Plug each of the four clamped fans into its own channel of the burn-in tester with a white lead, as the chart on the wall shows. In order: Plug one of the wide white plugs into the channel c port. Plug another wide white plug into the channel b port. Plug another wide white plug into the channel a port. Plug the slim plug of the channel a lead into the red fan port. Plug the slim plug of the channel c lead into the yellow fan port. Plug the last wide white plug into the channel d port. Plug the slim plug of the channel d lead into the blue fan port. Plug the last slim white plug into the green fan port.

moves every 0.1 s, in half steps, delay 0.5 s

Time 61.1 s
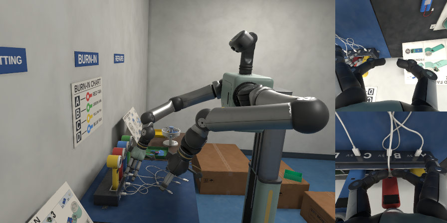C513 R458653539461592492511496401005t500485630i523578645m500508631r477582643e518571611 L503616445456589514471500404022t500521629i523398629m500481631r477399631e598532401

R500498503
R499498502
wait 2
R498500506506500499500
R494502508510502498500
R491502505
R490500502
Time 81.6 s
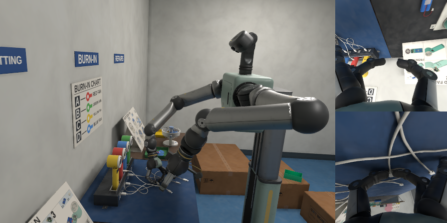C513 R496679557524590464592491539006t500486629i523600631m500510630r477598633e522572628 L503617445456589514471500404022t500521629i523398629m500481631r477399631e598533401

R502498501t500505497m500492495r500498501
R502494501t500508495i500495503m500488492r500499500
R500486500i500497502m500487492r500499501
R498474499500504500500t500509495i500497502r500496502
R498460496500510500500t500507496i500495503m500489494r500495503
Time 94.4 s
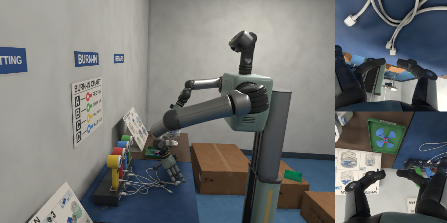C513 R510617657455589489523500403022t500479629i523602629m500519631r477602629e611541692 L521670558545589503476509597022t500521629i523398629m500481631r477399631e512567497

L519522502497494503500
L522528502497492503500
L522528502499494504500
L516526500500496503500
L508518499
L506510499
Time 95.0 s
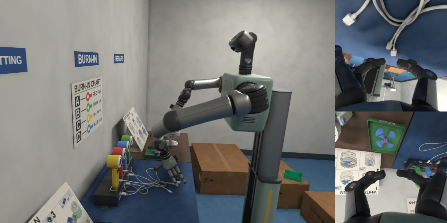C513 R510617656455589489523500403022t500479629i523602629m500519631r477602629e610541692 L522671558544590503474509596023t500521629i523398629m500480631r477399631e513568497

hold
hold
Lt500499501m500502500r500498498
Lt500496501m500505500
hold
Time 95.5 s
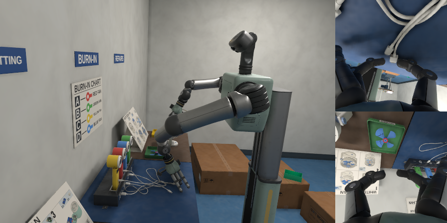C513 R510616656455589489523500403022t500479629i523602629m500519631r477602629e610541692 L526679559542591504470510595023t500521629i523398629m500480631r477399631e515573497

Lt500496500m500505500
Lt500497500m500505500
Lt500497500m500505500
Lt500502500m500501499
Lt500500499i500501502m500503498r500498498
Lt500498498i500505504m500506496r500501501
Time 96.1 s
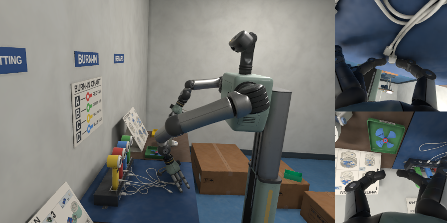C513 R510617657455589489523500403022t500479629i523602629m500519631r477602629e610541692 L526679559542591504470510595017t500518629i523398629m500483631r477400632e515573497

L501500498t500496498i500506505m500507496r500505504
Lt500497499i500509507m500505498r500506505
Lt500496499i500506504m500506498r500506505
Lt500495498i500506504m500507497r500505504
Li500505504r500504503
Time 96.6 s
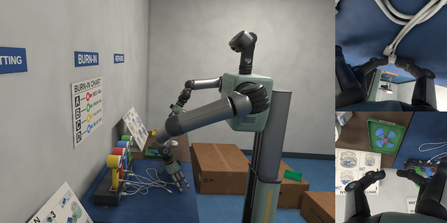C513 R510617656455589489523500403022t500479629i523602629m500519631r477602629e610541692 L526679559542591504470510595012t500517628i523398629m500487630r477400632e515573497

Lt500494498i500505504m500508497r500503502
hold
hold
L502500504503496500500m500508496r500501501
L500498510504492501500
